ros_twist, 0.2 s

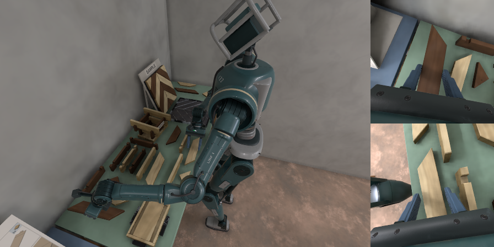R 232 80 33, -1 48 -88, 100 2 0, 56. L 524 580 82, 52 4 -85, 9 -100 1, 47. Base. Camera 41 801 837, 24 -73 -64, -95 -31 -2

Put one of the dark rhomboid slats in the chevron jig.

right_twist: {linear: {x: 0.001, y: 0.006, z: -0.022}, angular: {x: 0.00, y: 0.00, z: 0.00}}
right_gripper: {position: 0.056}
left_twist: {linear: {x: 0.000, y: 0.000, z: 0.000}, angular: {x: 0.00, y: 0.00, z: 0.00}}
left_gripper: {position: 0.039}
cmd_vel: {linear: {x: 0.000, y: 0.000}, angular: {z: 0.00}}
